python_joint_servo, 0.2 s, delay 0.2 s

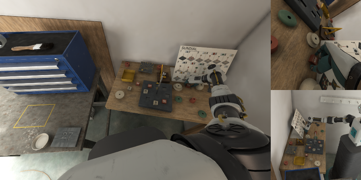R joints 27 50 43 82 -72 -102, 435 -601 21, 23 -16 -96, 58 81 0, 27, tips 15 18 124, 15 76 125, 7 44 74, -10 40 66, -21 39 59. Torso joints 437. Base. Camera 62 -24 679, 55 -14 -82, -25 -97 0
arm.servo_j([0.478, 0.878, 0.758, 1.437, -1.252, -1.785])
arm.gripper.move(0.027)
arm.move_thumb(0.015, 0.018, 0.124)
arm.move_index(0.015, 0.076, 0.125)
arm.move_middle(0.007, 0.044, 0.074)
arm.move_ring(-0.010, 0.040, 0.066)
arm.move_little(-0.021, 0.039, 0.059)
torso.move(0.437)
base.move(0.000, 0.000, 0.000)

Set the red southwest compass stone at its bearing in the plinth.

arm.servo_j([0.483, 0.876, 0.753, 1.433, -1.252, -1.789])
arm.gripper.move(0.022)
arm.move_thumb(0.015, 0.023, 0.124)
arm.move_index(0.015, 0.071, 0.125)
arm.move_middle(0.007, 0.043, 0.073)
